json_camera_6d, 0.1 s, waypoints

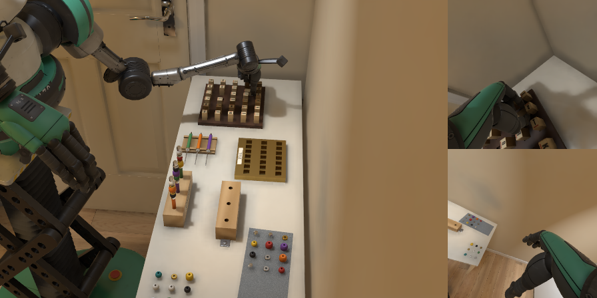R -253 26 812, 0 75 67, 95 21 -23, 96, tips 15 -12 123, 21 106 124, 4 106 125, -13 107 122, -28 104 102. L 97 -192 1725, 1 75 67, -13 66 -74, 3, tips 15 -34 124, 16 -60 125, 6 -44 70, -10 -41 62, -21 -40 56. Base. Camera 1036, 0 -75 -66
{"right": {"position": [-0.253, 0.026, 0.812], "rotation": [0.311, -0.632, 0.709, 0.950, 0.210, -0.230], "gripper": 0.096, "thumb": [0.015, -0.012, 0.123], "index": [0.021, 0.106, 0.124], "middle": [0.004, 0.106, 0.125], "ring": [-0.013, 0.107, 0.122], "little": [-0.028, 0.104, 0.102]}, "left": {"position": [0.097, -0.192, 1.725], "rotation": [0.992, 0.077, -0.099, -0.125, 0.661, -0.740], "gripper": 0.003, "thumb": [0.015, -0.034, 0.124], "index": [0.016, -0.060, 0.125], "middle": [0.006, -0.044, 0.070], "ring": [-0.010, -0.041, 0.062], "little": [-0.021, -0.040, 0.056]}, "base": [0.000, 0.000, 0.000]}

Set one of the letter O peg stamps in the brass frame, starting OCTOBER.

{"right": {"position": [-0.253, 0.026, 0.812], "rotation": [0.312, -0.631, 0.710, 0.950, 0.204, -0.235], "gripper": 0.096, "thumb": [0.015, -0.012, 0.123], "index": [0.021, 0.106, 0.124], "middle": [0.004, 0.106, 0.125], "ring": [-0.013, 0.107, 0.122], "little": [-0.028, 0.104, 0.102]}, "left": {"position": [0.103, -0.226, 1.693], "rotation": [0.976, 0.138, -0.167, -0.217, 0.644, -0.733], "gripper": 0.000, "thumb": [0.016, -0.046, 0.120], "index": [0.018, -0.048, 0.121], "middle": [0.006, -0.044, 0.066], "ring": [-0.010, -0.041, 0.058], "little": [-0.021, -0.041, 0.053]}, "base": [0.000, 0.001, 0.000]}
